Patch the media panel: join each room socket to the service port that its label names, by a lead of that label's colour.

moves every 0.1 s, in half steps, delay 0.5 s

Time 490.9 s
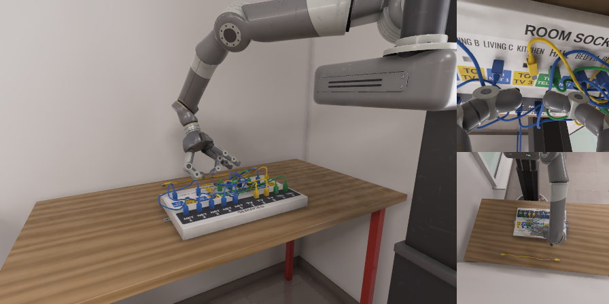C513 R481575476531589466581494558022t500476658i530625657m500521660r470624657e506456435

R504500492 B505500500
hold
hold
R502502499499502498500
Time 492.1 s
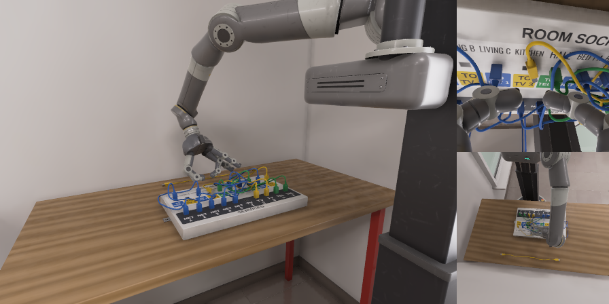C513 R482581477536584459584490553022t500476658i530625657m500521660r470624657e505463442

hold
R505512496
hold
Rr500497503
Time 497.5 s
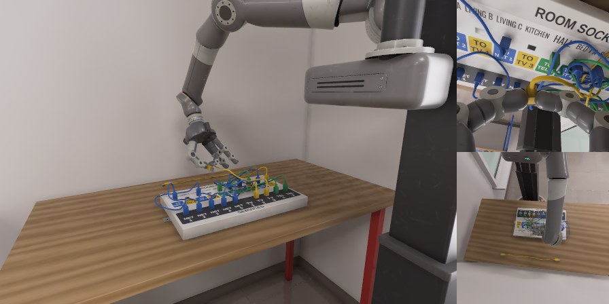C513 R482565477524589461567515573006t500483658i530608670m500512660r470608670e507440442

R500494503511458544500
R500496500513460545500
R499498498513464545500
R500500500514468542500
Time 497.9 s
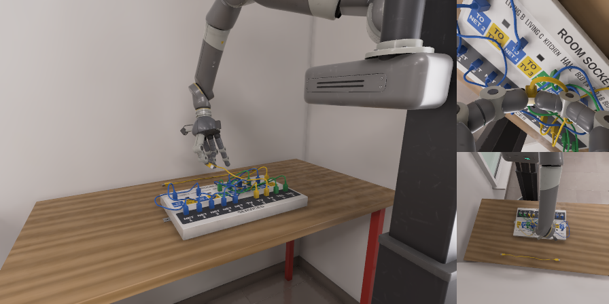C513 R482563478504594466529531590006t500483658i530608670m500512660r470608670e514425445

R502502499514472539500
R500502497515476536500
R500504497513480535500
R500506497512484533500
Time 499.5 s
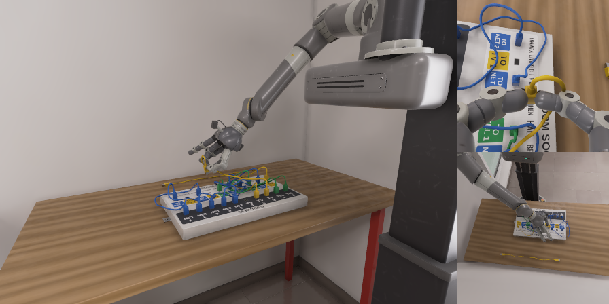C513 R481567474432571483458480588006t500483658i530608670m500512660r470608670e599450495

Re511526492
R502504499t500517490i500499500m500476484r500499500e502504499
R500500497500500500500t500513493i500497502m500480489r500497502e498498501
Rt500510495m500485492e498498501
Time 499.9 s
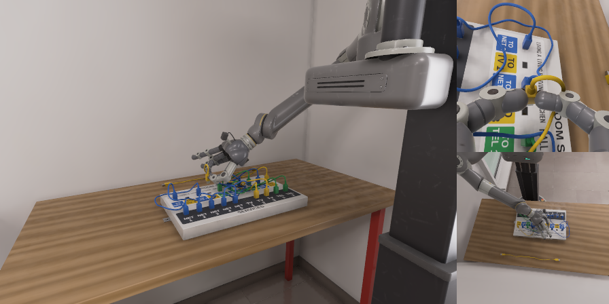C513 R482576469422560486462471588006t500483658i530608670m500512660r470608670e617477491

Ri500496502m500486493r500496502
Rt500510495i500500499r500501500
R500500500i500506495r500506495
Ri500514490r500513491
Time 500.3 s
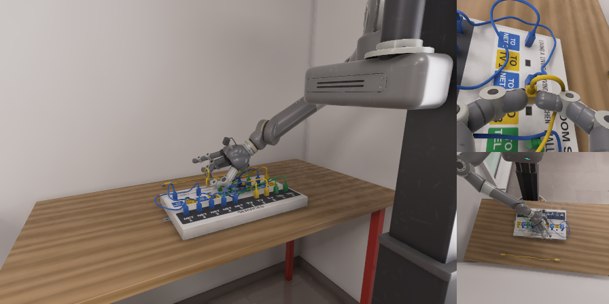C513 R482577469421560486462471588006t500482658i530607671m500512660r470606671e618481490

Ri500516489r500514490
Ri500515488r500515488
Ri500511491r500512490
hold
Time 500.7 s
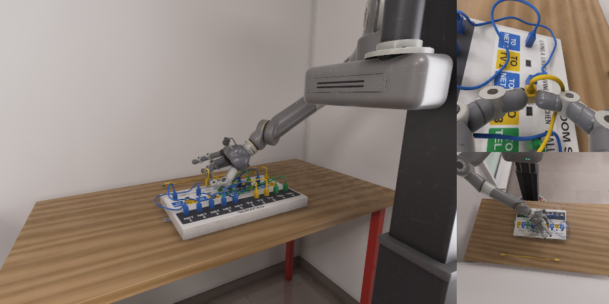C513 R482577469421560486462471588007t500482659i530605671m500512660r470606671e618480490

Ri500506495
hold
hold
hold
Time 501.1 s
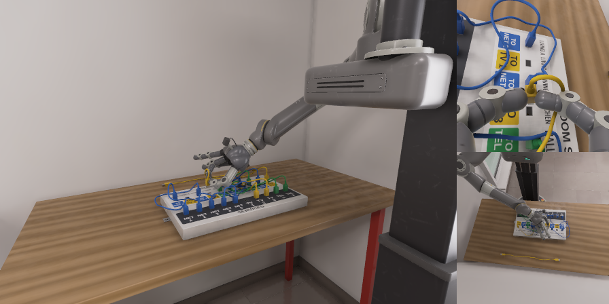C513 R482577469421560486462471588007t500482659i530623659m500512660r470624657e618480490

hold
R504512509505504504500
R507524517508506507500
R508524514506504505500
R503520508
R498516504
R498510501
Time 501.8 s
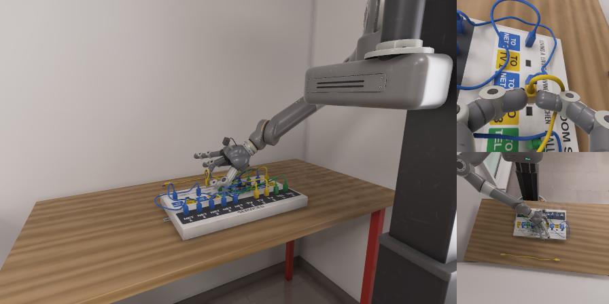C513 R482577469421560486462470588007t500482659i530626656m500512660r470627655e620483489

R502506499
R500506497
R500506497496500498500
R500504500490500497500
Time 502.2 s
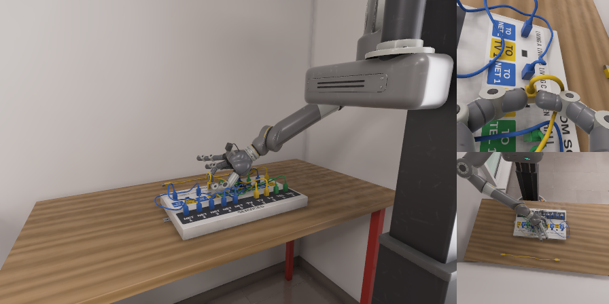C513 R483582472419558491466466588007t500482659i530626656m500512660r470627655e623490486

R499504506481500494500
R497504510472500493500
R496506511471500491500
R496506511474498492500
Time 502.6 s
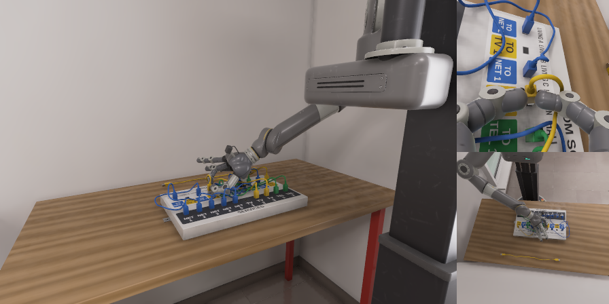C513 R483584471419558490465467588007t500482659i530626656m500512660r470627655e622490486

R496506508
R496504505496500498500
hold
hold
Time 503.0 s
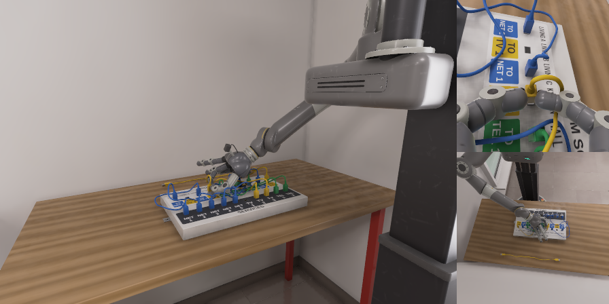C513 R483584472422560480465485592007t500482659i530626656m500512660r470627655e610477493

R498504501
R497506500
R497508500
R496508501
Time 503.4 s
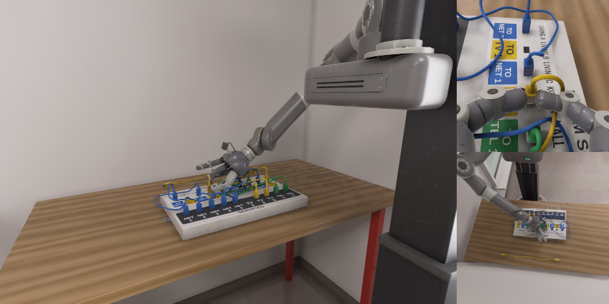C513 R483585473424560475464492593007t500482659i530626656m500512660r470627655e604472495

R496508501
R497508500
hold
hold
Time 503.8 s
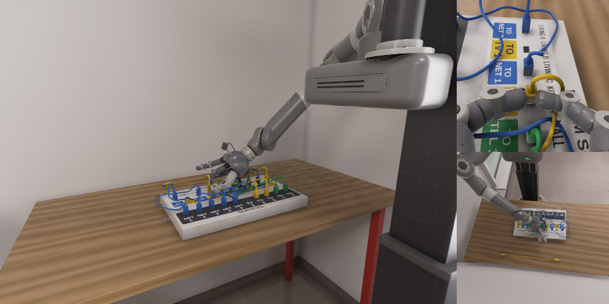C513 R483585473424560475464492593007t500482658i530626656m500512660r470627655e603472495

R499504498t500498500i500499501m500505500r500498502
R499502498t500494500m500510500
R499500498t500493500m500511500
R499498498501500502500t500494499m500510500
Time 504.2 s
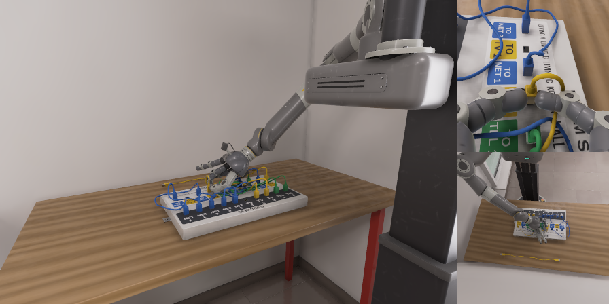C513 R483585473424560475464492593007t500482658i530626656m500512660r470627655e603472495

Rt500498500m500504500
R502496499
R499492498496494501500t500501500m500499500
R496484501494488502500m500498500
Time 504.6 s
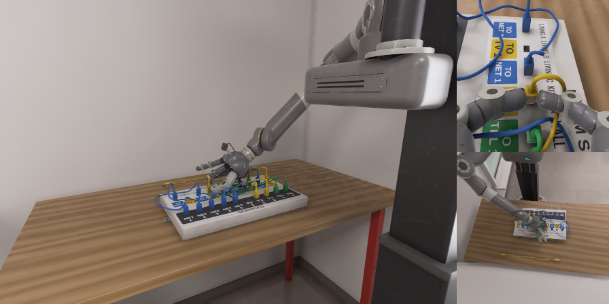C513 R483586473424560475464492593015t500480658i530625657m500518660r470625657e604473494

R493480500494486502500m500497500
R496480498493486500500
R497486500
hold
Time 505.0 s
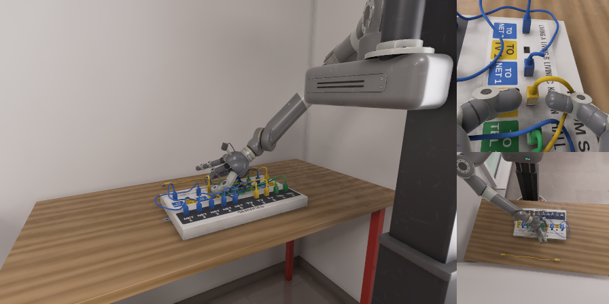C513 R483585473424559475464492593024t500476658i530625657m500524660r470625657e603471495

hold
hold
R499502498t500504500m500495500
R496502498
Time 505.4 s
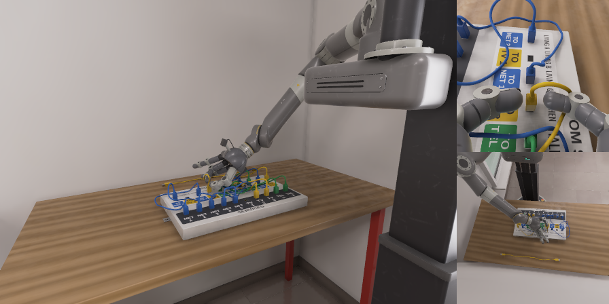C513 R482581473426557465455496589021t500477658i530625657m500521660r470625657e594463496

Rt500504500
Rt500504500m500495500
hold
Rt500504500
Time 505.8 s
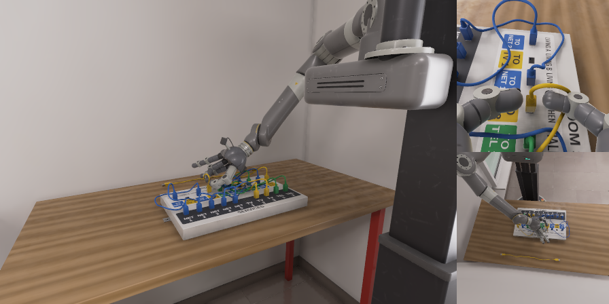C513 R482581472426557465455496589019t500477658i530625657m500520660r470625657e594463496

R502506499t500499500m500499500
R502512499t500503498i500498502m500494497r500498501
R500516500t500502500i500499500m500499500r500500499
R497518500t500503499i500499501m500495498r500499500
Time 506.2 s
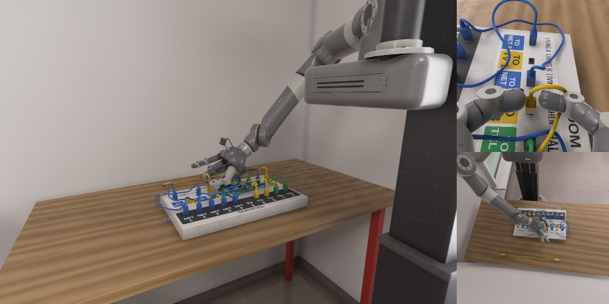C513 R481581472426557465455496589009t500482658i530625657m500514660r470625657e593463496

R497518500t500506497i500496503m500490495r500494505
R497518500t500508495i500493505m500487493
R500516500t500508496i500491507r500492506
R500514500t500508496i500492506m500486494r500492506
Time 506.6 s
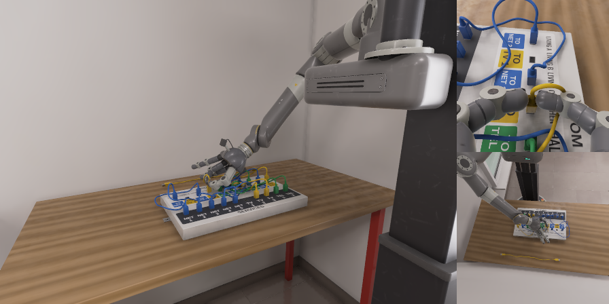C513 R481583472426557465455496589006t500483658i530624658m500512659r470623659e593465496

Rt500509496i500492505m500485493r500492505
Ri500492505r500492505
Ri500494504r500493504
R500504500t500505497i500501500m500491495r500501500
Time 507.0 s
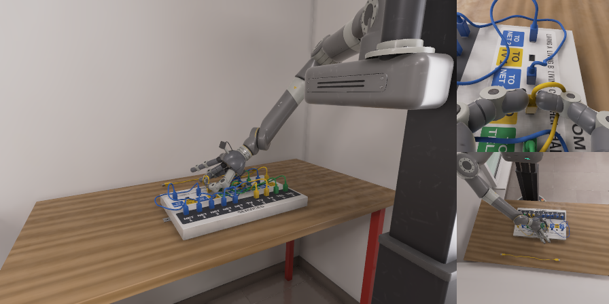C513 R481584472426557465455496589006t500483657i530616664m500513659r470617663e592467496

R499502498t500498499i500511492m500501499r500511493
R499500498t500493501i500515489m500508501r500516489
Rt500493501i500513490m500509501r500513490
Rt500493501i500509492m500509502
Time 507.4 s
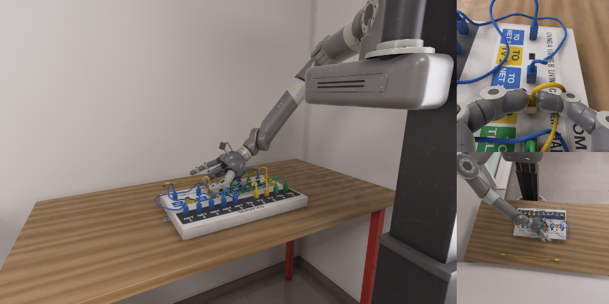C513 R481585472426557465455496589006t500483657i530608669m500513659r470609668e592467496

R500496500t500497500m500507501
R504492502t500499500m500505501
R510490503m500503501r500501499
R507492502m500501501
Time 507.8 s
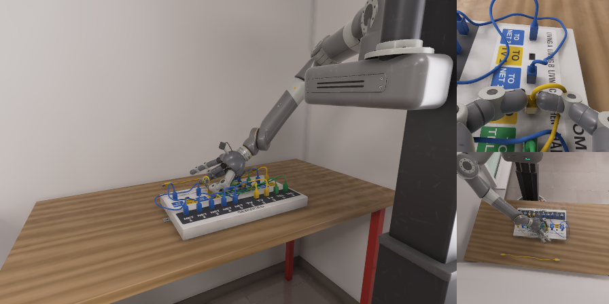C513 R481585472426558465455496589013t500480657i530618662m500517659r470619661e593467496

hold
Rm500499500
hold
Rt500502500m500496500
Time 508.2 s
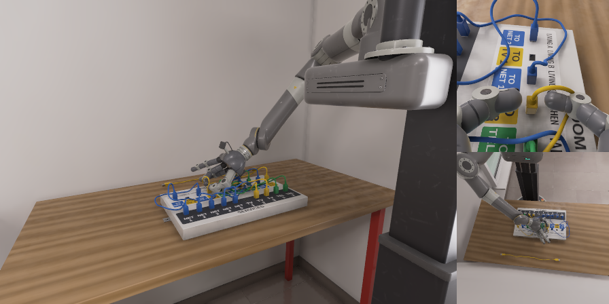C513 R482583472426557465455496589025t500476657i530624657m500524660r470624657e594466496

R503500500499500498500t500503499i500500501m500495498r500498502
R505498504499500496500t500502500m500497500r500501500
R505498504499502496500t500503499i500497503m500494497r500498502
R505500504499502496500t500500501i500499500m500500501r500500499
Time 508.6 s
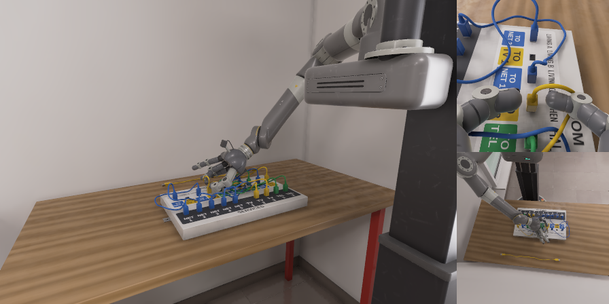C513 R482583472426557465455496589025t500476658i530624657m500524660r470625657e594465496

R504500502
Ri500502498r500504496
Rr500503497
Rr500503497
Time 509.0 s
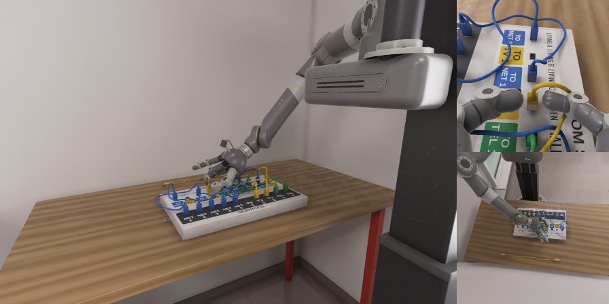C513 R482582473427559465455497589019t500478657i530625657m500520660r470625657e593463496

Rt500505500m500496500r500504496
Rm500495500
Rt500505500m500495500
Rt500504500m500495500
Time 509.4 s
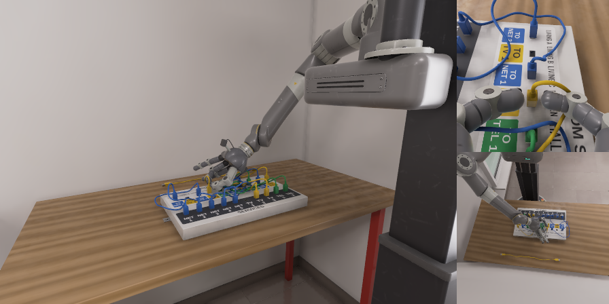C513 R483583473428560465455498590018t500478658i530625657m500520660r470620661e592462496

Rt500504500m500495500
Rt500504500m500495500
Rt500504499m500499499
Rt500506496i500497503m500489494r500504497
R500500500t500513491i500494505m500478486r500500499
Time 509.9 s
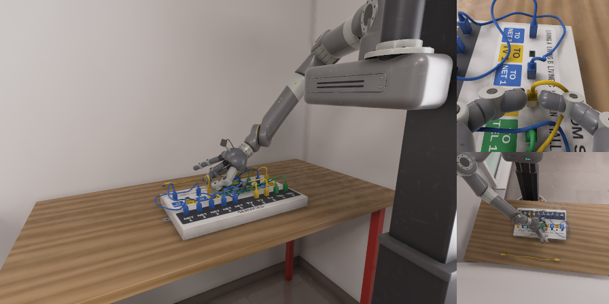C513 R483583473428560465455498590009t500483658i530625657m500515660r470619662e592462496

Rt500518487i500493506m500470478r500496503
Ri500492506m500470479r500492506
Ri500492506r500492506
Ri500492506r500492506
Rt500519487i500492505r500492505
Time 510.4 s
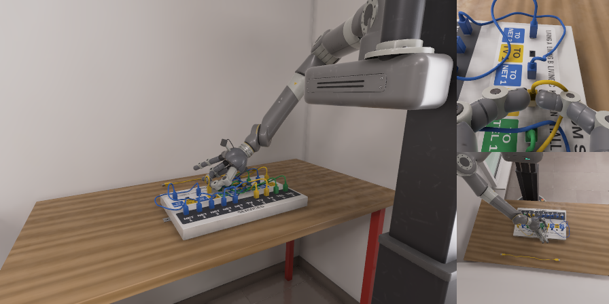C513 R483583473428560465455498590005t500485659i530624658m500513661r470621661e592462496

Ri500492505m500470478r500492505
Ri500492505r500492505
Ri500492505m500469478r500492505
Ri500492505
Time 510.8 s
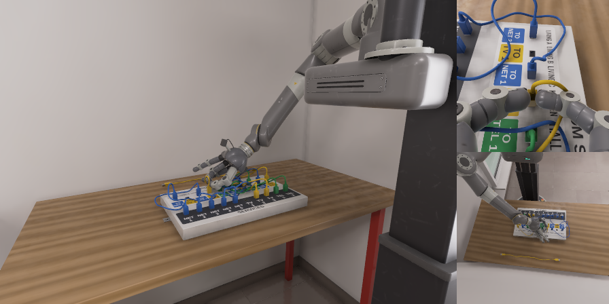C513 R483582473428560465455498589005t500485659i530614665m500513661r470613666e592462496

R499502498499500498500i500493504
R496502498
R496506498
R495510496
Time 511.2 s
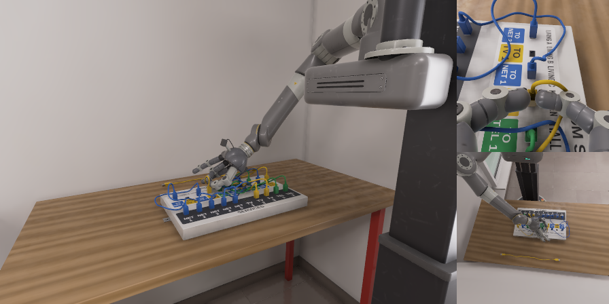C513 R483582473428560465455498589005t500485659i530604672m500513662r470603673e592462496

R494514495
R494518495
R494522495
R494520495
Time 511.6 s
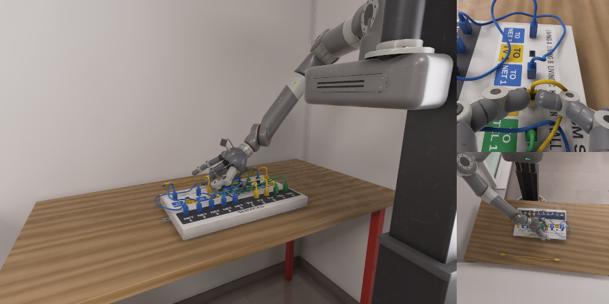C513 R483582473428560465455499590005t500485659i530597676m500513662r470599675e592462496

R495516496
hold
hold
R498510497t500517488i500502499m500472480r500503498
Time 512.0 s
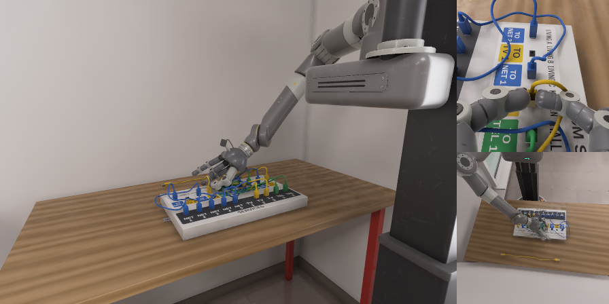C513 R483584473428560465456499590005t500485659i530597676m500513661r470599675e591463496

R500502497t500507494i500513492m500486490r500512493
R500500497t500496498i500517490m500502497r500519487
R500500497501500502500t500492499i500522485m500509498
R500498497t500491499i500516489m500510499r500512491
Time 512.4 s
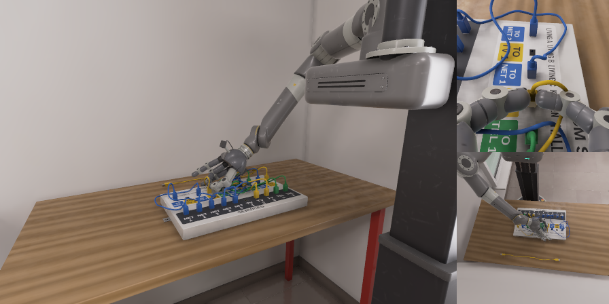C513 R483584473428560465456499590005t500485659i530597676m500513661r470599675e591463496

R503496500i500512491m500510501r500510492
R505492504t500497500m500505501
R506490505m500501500
R505492504m500499500
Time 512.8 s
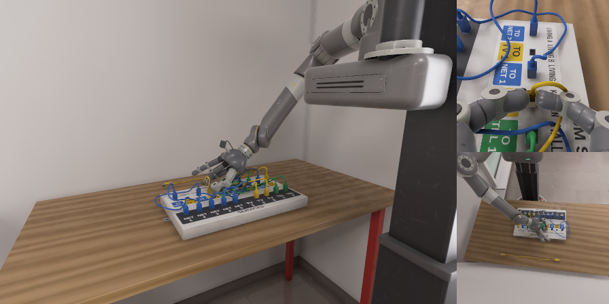C513 R483584473428560465455498590009t500482657i530613666m500514659r470615665e592463496

hold
R499500498
hold
R500498500
